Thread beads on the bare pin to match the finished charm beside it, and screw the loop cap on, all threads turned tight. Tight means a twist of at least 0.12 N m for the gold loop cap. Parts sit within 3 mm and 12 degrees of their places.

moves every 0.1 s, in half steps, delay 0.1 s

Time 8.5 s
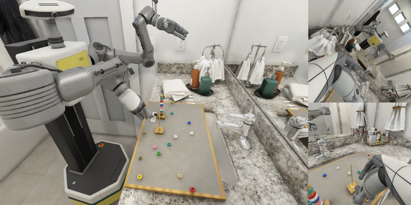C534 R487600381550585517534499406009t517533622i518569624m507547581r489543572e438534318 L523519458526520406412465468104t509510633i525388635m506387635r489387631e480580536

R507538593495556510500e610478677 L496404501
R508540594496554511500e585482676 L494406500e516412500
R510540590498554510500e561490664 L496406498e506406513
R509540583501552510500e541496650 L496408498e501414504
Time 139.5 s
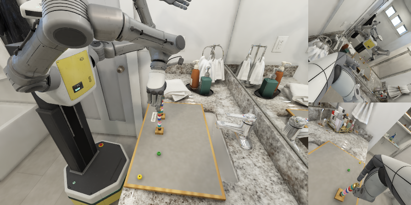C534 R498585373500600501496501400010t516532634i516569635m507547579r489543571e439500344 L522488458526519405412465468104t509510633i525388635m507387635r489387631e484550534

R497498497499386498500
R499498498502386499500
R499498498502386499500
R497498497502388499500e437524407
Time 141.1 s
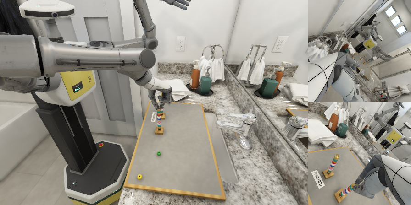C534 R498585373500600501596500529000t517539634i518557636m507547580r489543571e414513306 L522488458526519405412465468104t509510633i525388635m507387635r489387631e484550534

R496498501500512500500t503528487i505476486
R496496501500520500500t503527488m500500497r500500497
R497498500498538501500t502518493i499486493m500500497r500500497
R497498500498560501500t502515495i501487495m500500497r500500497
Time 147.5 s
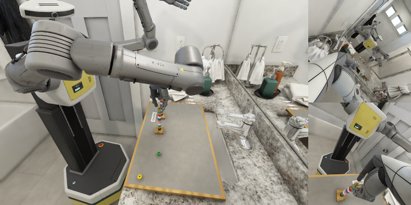C534 R498585374500600500418500557010t516532634i517569636m507547580r489544571e443519333 L522488458526519406412465468104t509510633i525388635m507387635r489387631e484550534

R494498500497394500500
R494496500497394500500
R494498500497396500500
R496500498497394500500
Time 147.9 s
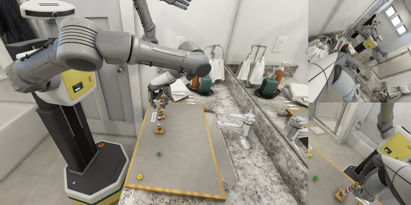C534 R498585374501600501401501486009t516532634i517569636m507547580r489544571e449516345 L522488459526519405412465468104t509510633i525388635m507387635r489387631e484550534

R496498498497394500500e500468537
R496498495497394500500
R496496495497394500500
R496496495498396501500
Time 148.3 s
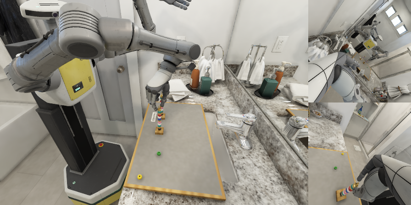C534 R498585374501600500438501422010t516532634i517569636m507547580r489544571e446508348 L522488459526519405412465468104t509510633i525388635m507387635r489387631e484550534

R497498497500396500500e471460488
R497498497499396498500
R497496497499396498500
R497496497500396500500
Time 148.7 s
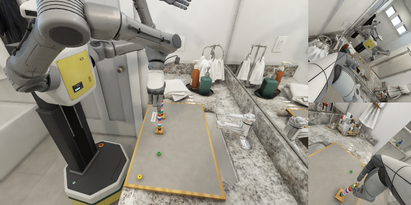C534 R498585373500600500508500400010t516532634i517569636m507547580r489544571e439500343 L522488459526519405412465468104t509510633i525388635m507387635r489387631e484550534

R497498497500402500500t500502500i500498500
R497498497502418499500t501504500i500495500
R497498500502442499500t501504500i500495500e470498460
R497498500502470499500t500504500i500495500
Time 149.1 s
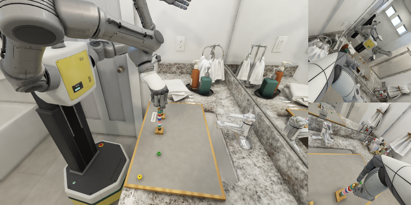C534 R498585373500600500563501422004t516536634i517565636m507547580r489544571e430499332 L522488458526519405412465468104t509510633i525388635m507387635r489387631e484550534

Rt501504500i501495500
Ri501494500
R499500498t501504500i501494500
Ri500495499
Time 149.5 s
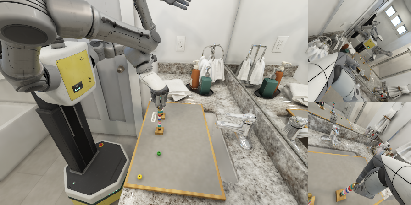C534 R498585373500600501566501425000t517540634i518558636m507547580r489544571e429498331 L522488459526519405412465468104t509510633i525388635m507387635r489387631e484550534

Rt500504500
Rt500501499i500498499
Rt501516494i503484494m500500498r500500498
R497498497t503529487i506470485m500500496r500500497
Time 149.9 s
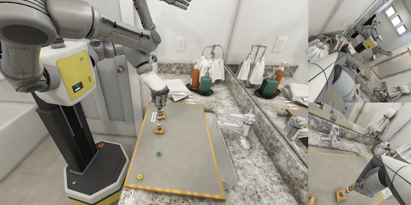C534 R498585373500600501566501425000t517543634i518555635m507547580r489544571e430498331 L522488458526519405412465468104t509510633i525388635m507387635r489387631e484550534

R497498497t504535481i507464478r500500497
Rt504535481m500500497r500500497
Rt504536480i507466479m500500497r500500497
Rt504536480m500500497r500500497
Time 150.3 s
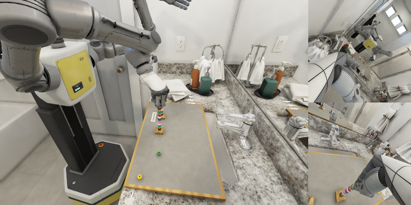C534 R498585373500600501566500424000t517544634i519553635m507547575r489544567e429498331 L522488458526519405412465468104t509510633i525388635m507387635r489387631e484550534

Rt504535480m500500497r500500497
Rt504535481m500500497r500501497
Rt504535481m500500497r500501497
Rt504535481m500500497r500501497
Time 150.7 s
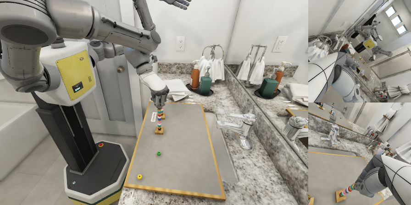C534 R498585373500600500566500424000t517543634i519553635m507547571r489545563e429498331 L522488458526519405412465468104t509510633i525388635m507387635r489387631e484550534

Rt504536480m500501497r500501498
Rt504536480
Rt504536480r500501499
Rt504536480
